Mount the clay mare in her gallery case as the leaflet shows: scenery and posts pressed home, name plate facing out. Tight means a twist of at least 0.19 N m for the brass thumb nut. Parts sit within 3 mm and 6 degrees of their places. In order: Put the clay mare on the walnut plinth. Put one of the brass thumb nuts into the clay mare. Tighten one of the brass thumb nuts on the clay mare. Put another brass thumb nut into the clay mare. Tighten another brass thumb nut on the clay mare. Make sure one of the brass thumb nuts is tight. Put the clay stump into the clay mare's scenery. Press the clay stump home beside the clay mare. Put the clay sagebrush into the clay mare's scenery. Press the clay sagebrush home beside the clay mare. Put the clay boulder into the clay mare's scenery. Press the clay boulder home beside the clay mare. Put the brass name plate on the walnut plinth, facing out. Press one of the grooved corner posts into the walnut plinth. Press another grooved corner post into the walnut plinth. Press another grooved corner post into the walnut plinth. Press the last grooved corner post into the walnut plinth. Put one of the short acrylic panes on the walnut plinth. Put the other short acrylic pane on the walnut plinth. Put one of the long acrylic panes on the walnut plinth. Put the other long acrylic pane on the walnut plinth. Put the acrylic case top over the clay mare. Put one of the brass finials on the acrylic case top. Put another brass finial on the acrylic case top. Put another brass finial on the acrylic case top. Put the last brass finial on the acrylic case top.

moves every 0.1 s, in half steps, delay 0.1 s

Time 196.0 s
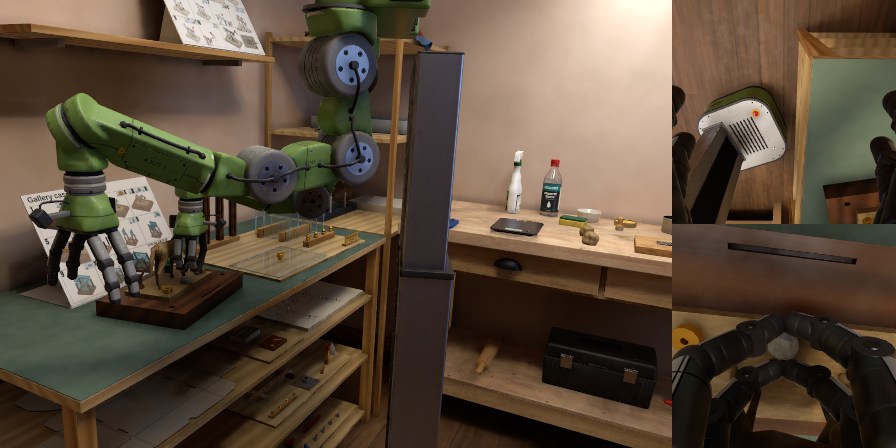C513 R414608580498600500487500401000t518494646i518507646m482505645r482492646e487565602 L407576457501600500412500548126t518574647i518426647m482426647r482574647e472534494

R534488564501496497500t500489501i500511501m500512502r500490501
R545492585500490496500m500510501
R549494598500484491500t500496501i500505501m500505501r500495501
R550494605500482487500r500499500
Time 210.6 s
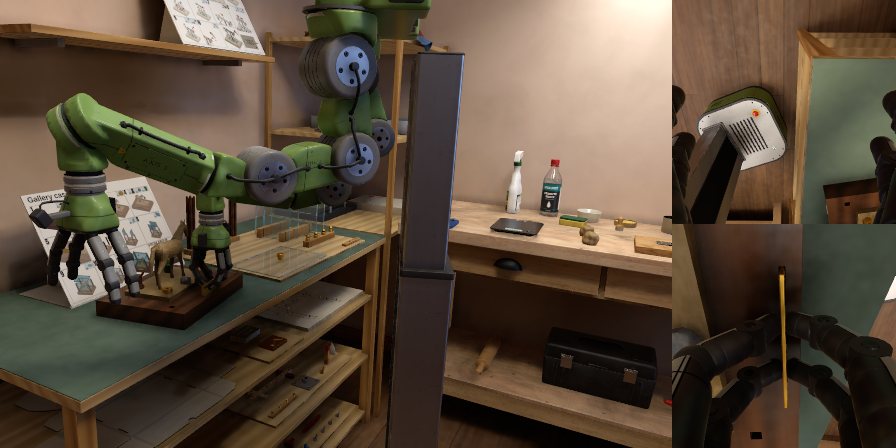C513 R428616575500600498596500474000t518493646i518507647m482507646r482493646e500557605 L407576457501600500412500548126t518574647i518426647m482426647r482574647e472534494

R501506502502500499500
R503504501
hold
hold
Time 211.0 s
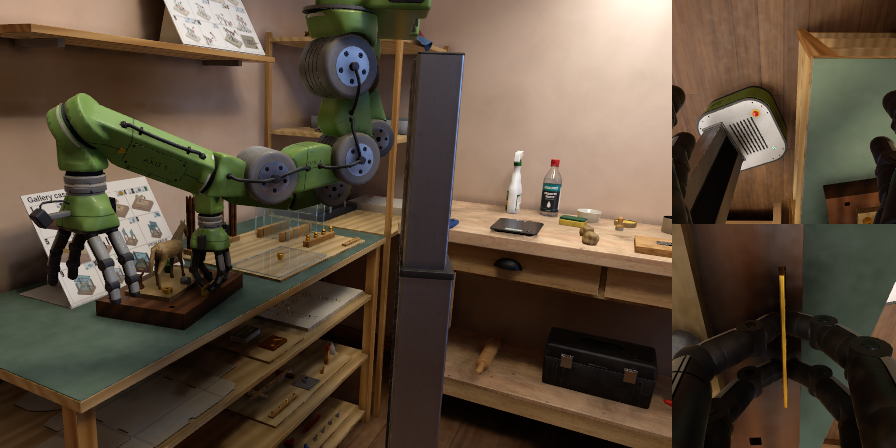C513 R428617575500600500596500474000t518493646i518507647m482507646r482493646e499557605 L407576457501600500412500548126t518574647i518426647m482426647r482574647e472534494

R503502501500500500500t500511494i501485493m501486493r501513493
Rt500504498i500495498m500495498r500505498
Rt500499500i500501500m500501500r500499500
Rt500499500r500499500
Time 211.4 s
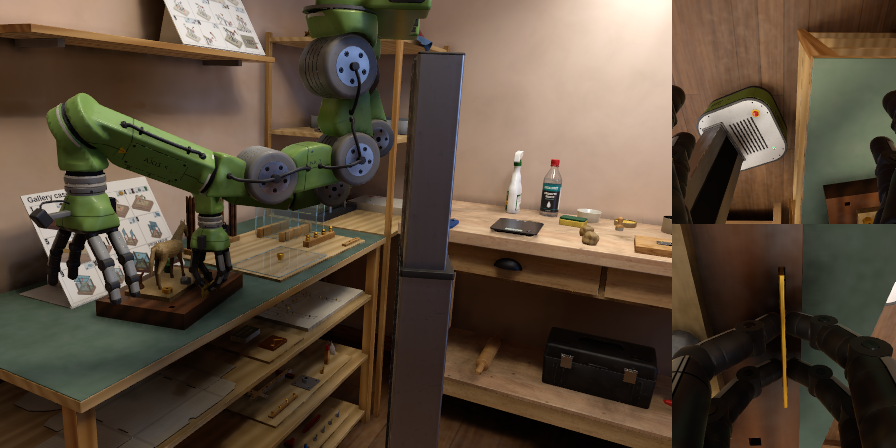C513 R428617575500600500596500474000t518492646i518508647m482508646r482492646e499557604 L407576457500600500412500548126t518574647i518426647m482426647r482574647e472534494

Rt500498500i500502500m500502500r500498500
Rt500498500i500502500m500502500r500498500
Rt500496500i500504500m500504500r500496500
R501498502i500504500
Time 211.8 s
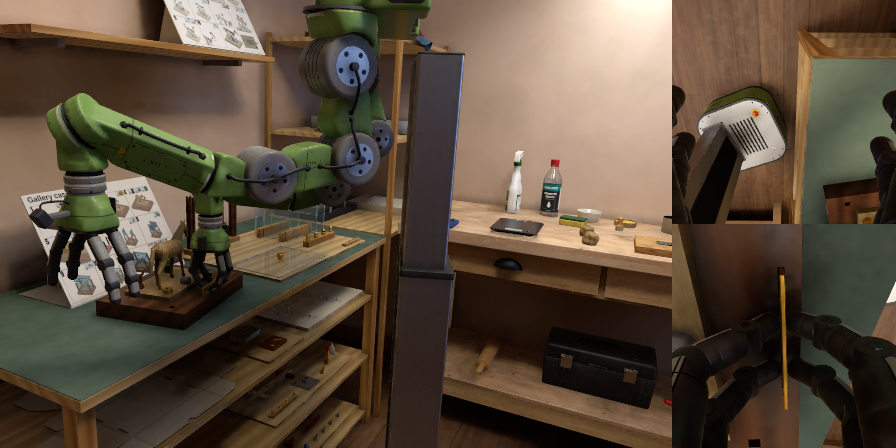C513 R428617575501600500596499474005t518489646i518510647m482510646r482490646e499557604 L407576457501600500412500548126t518574647i518426647m482426647r482574647e472534494

hold
Rt500499500
R501496502m500501500r500499500
R501482502
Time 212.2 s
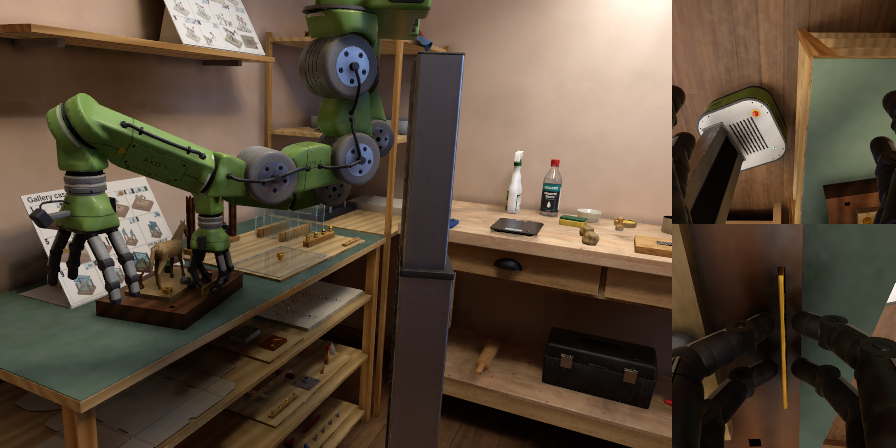C513 R428617575501600500596499474010t518487646i518513647m482513646r482487646e499557604 L407576457501600500412500548126t518574647i518426647m482426647r482574647e472534494

R502466504t500497500i500503499m500503500r500497500
R505452515t500491500i500508499m500508500r500492500
R509446531500502500500t500490500i500510500m500510500r500491500
R508434552503504501500t500493500
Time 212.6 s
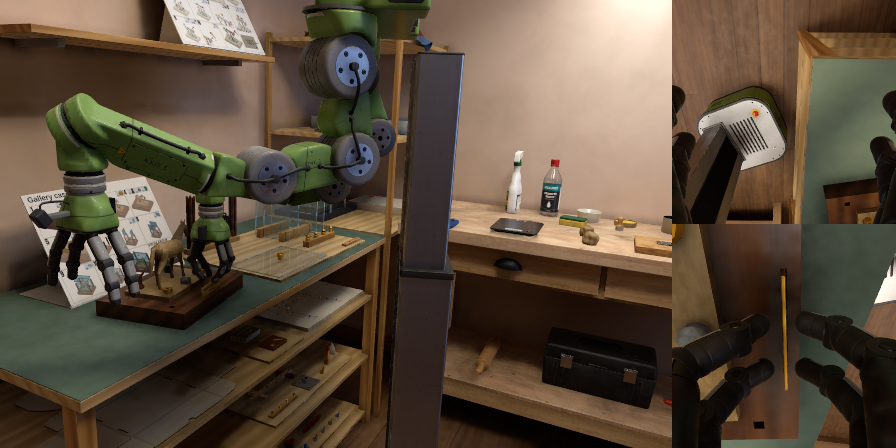C513 R428610577500600500596500473020t518482646i518517646m482517646r482483646e500555605 L407576457501600500412500548126t518574647i518426647m482426647r482574647e472534494

R506426566504504500500m500504500r500496500
R504422574506504499500
R499424579509506500500
R492428582511506499500
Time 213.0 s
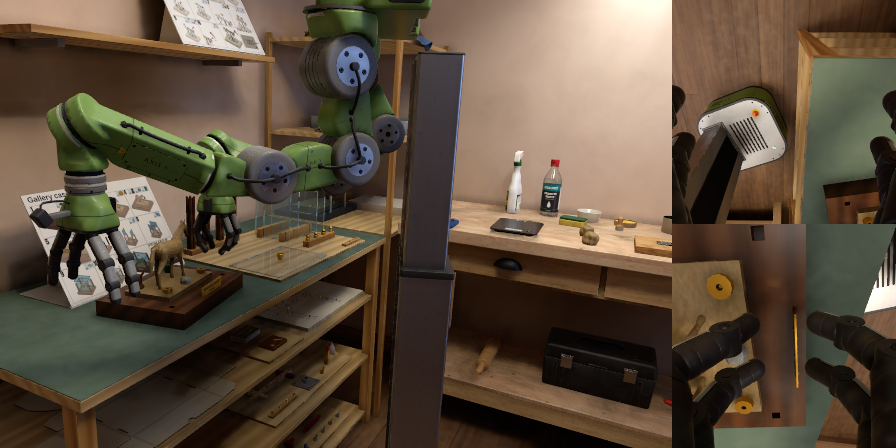C513 R429595591499600502596501470030t518477646i518523647m482523646r482478646e502550607 L407576457501600500412500548126t518574647i518426647m482426647r482574647e472534494

R484434584511506499500
R474440587510506497500
R468446588510508497500
R458452590508508498500
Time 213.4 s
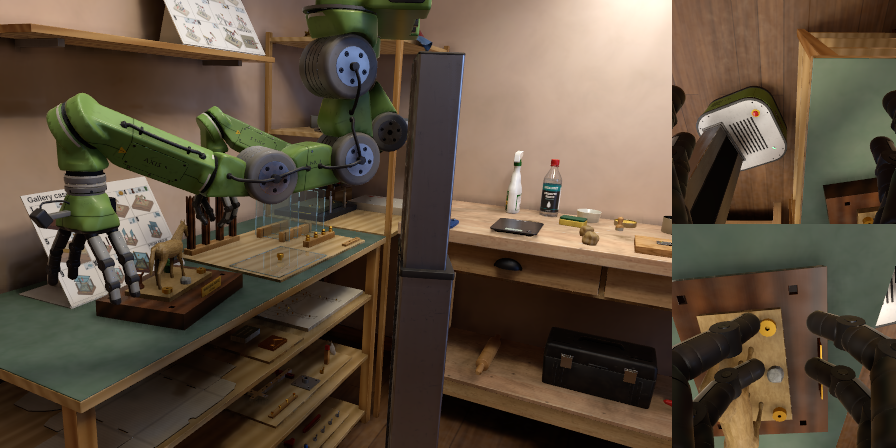C513 R424581608500600508594503466030t518477646i518523647m482523646r482477646e499542608 L407576457500600500412500548126t518574647i518426647m482426647r482574647e472534494

R451462589506508499500
R444470590504508498500
R443476591502508499500
R443482591500508500500
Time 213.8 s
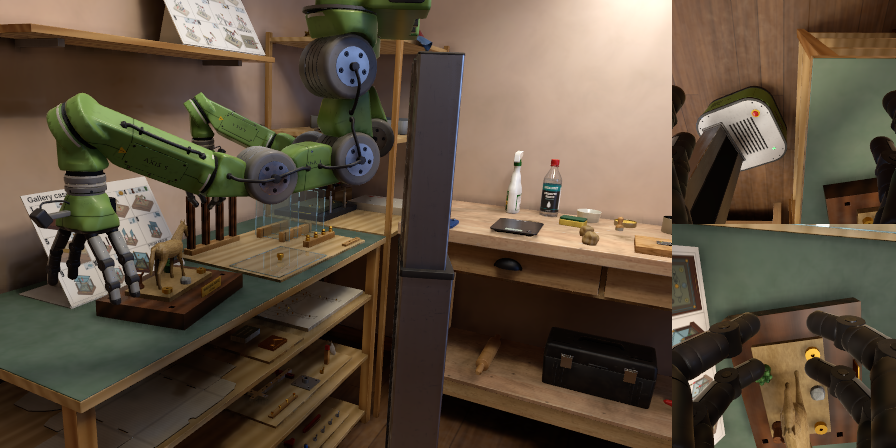C513 R411573629503599511592502460030t518477646i518523647m482523646r482477646e483533613 L407576457500600500412500548126t518574647i518426647m482426647r482574647e472534494

R442488594498508501500
R444494595498508501500
R447498596498506501500
R450502597498506501500
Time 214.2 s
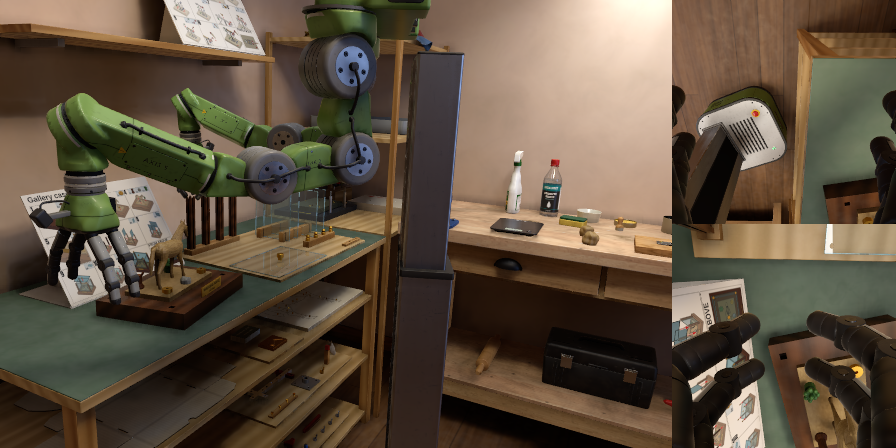C513 R399572648505599509589500455030t518477646i518523647m482523646r482477646e469529622 L407576457500600500412500548126t518574647i518426647m482426647r482574647e472534494

R453504599499506503500
R459508597499504503500
R463510592499504503500
R471508577
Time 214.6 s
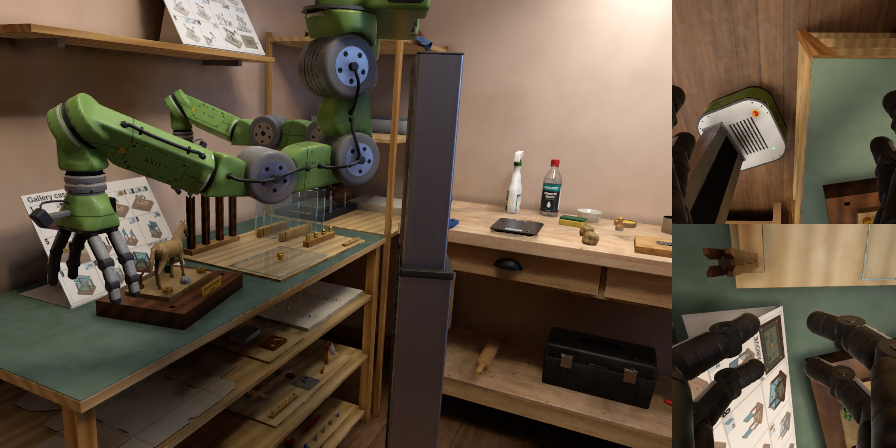C513 R391574665506600507588498452030t518477646i518523647m482523646r482477646e459525631 L407576457500600500412500548126t518574647i518426647m482426647r482574647e472534494

R478506560
R487504540
R492504524
R498502510
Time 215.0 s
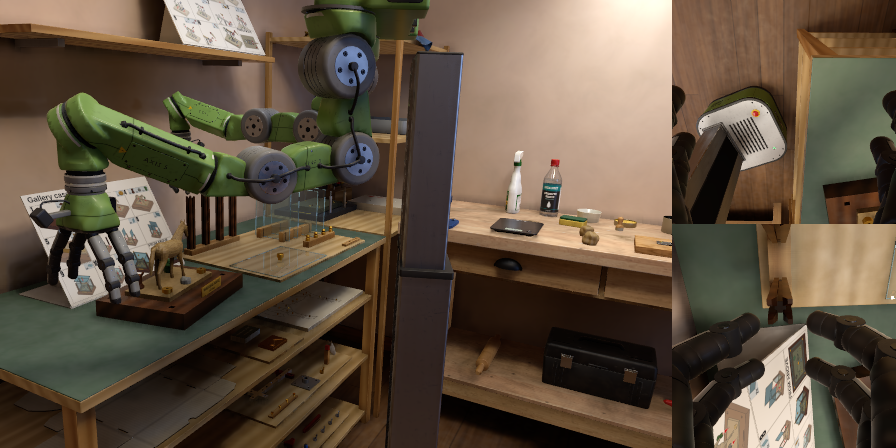C513 R386575677505600507587499451030t518477646i518523647m482523646r482477646e452521639 L407576457500600500412500548126t518574647i518426647m482426647r482574647e472534494

hold
hold
hold
hold
hold
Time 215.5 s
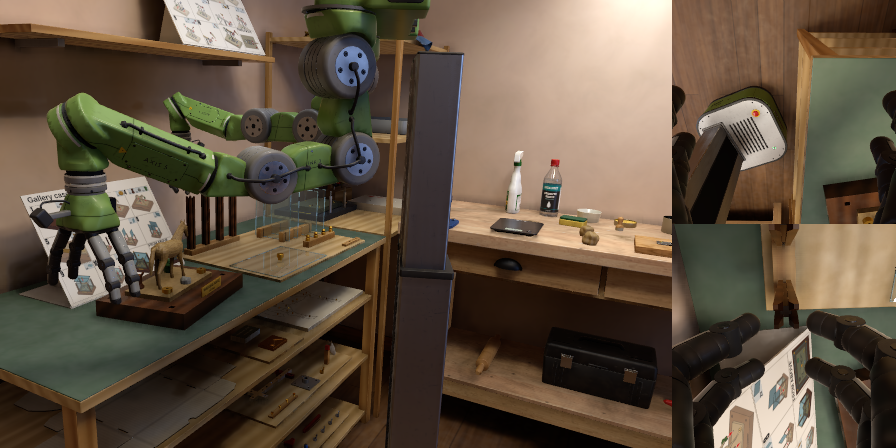C513 R386575678504600507587500451030t518477646i518523647m482523646r482477646e452521639 L407576457501600500412500548126t518574647i518426647m482426647r482574647e472534494

R503500496
hold
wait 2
R504510498503500501500
R505524497
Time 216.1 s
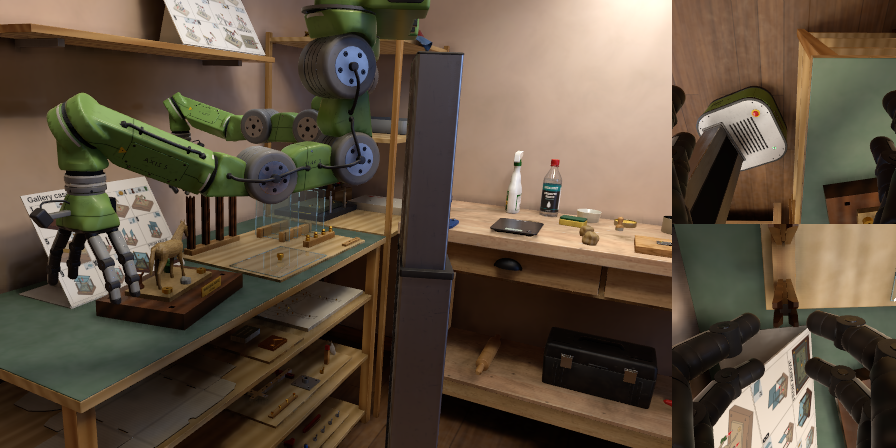C513 R386575677504600507587500451030t518477646i518523647m482523646r482477646e452522639 L407576457501600500412500548126t518574647i518426647m482426647r482574647e472534494

R505536497
R504538498
R502534499
R502524499
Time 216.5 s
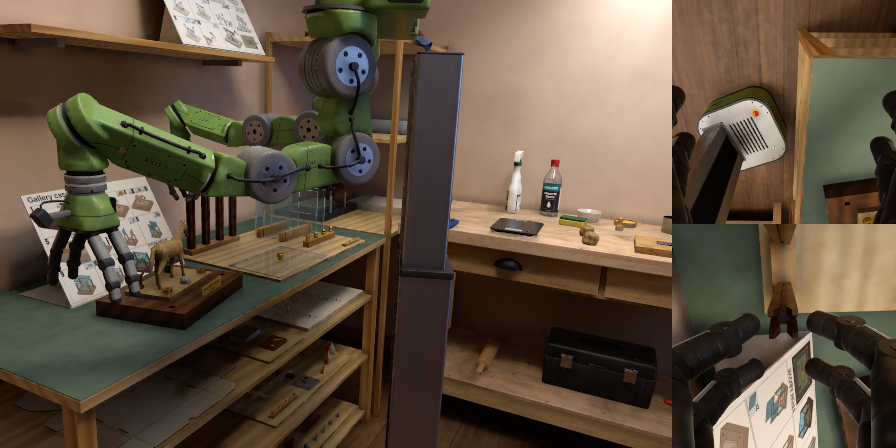C513 R386582677504600508587500451030t518477646i518523647m482523646r482477646e453525638 L407576457501600500412500548126t518574647i518426647m482426647r482574647e472534494

R502512499
hold
hold
Rt500502500i500497500m500498500r500502500
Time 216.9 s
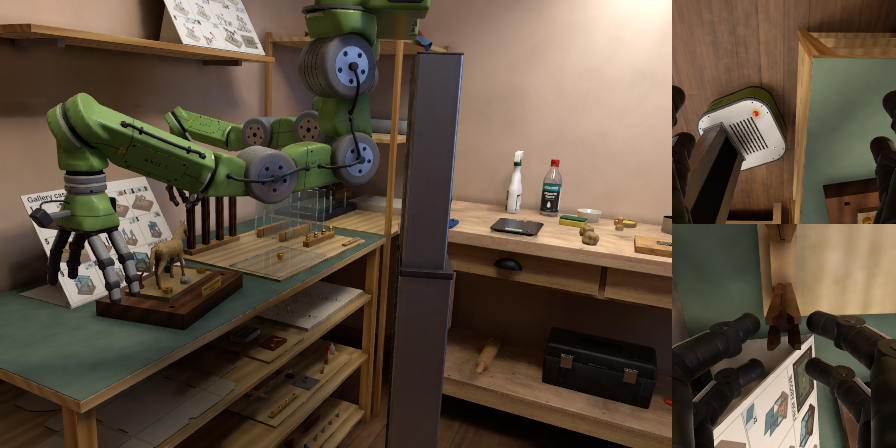C513 R386586677504600508587500451030t518477646i518523647m482523646r482477646e453527638 L407576457501600500412500548126t518574647i518426647m482426647r482574647e472534494

Rt500505500i500495500m500496500r500504500
Ri500495500m500496500r500504500
Rt500505500i500495500m500496500r500504500
Rt500505500i500495500m500496500r500504500
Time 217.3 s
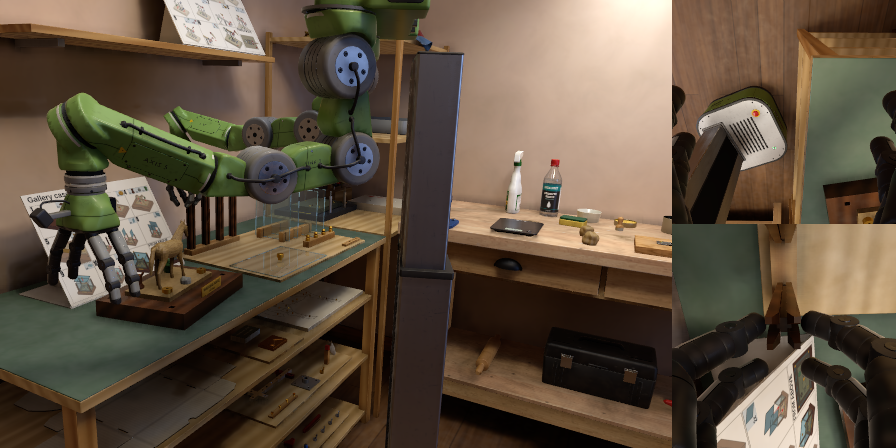C513 R386586677504600508587501451021t518481646i518519647m482519646r482481646e453527638 L407576457501600500412500548126t518574647i518426647m482426647r482574647e472534494

Rt500505500i500495500m500496500r500504500
Rt501500500i500499500m500496500r500504500
Rm500496500r500504500
Rm500496500r500504500
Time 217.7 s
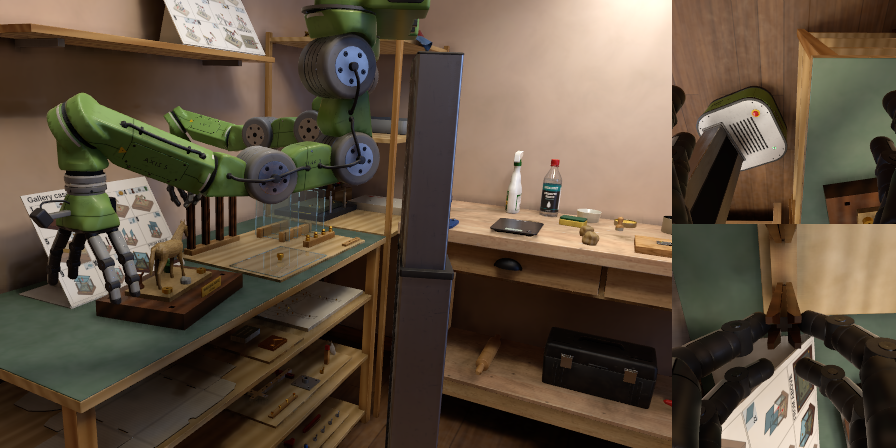C513 R386586677504600508587501451018t519483647i518517647m482515646r482485646e453527638 L407576457501600500412500548126t518574647i518426647m482426647r482574647e472534494

Rm500496500r500505500
Rt499500500m500495500r500505500
Rr500505500
Rm500495500r500505500
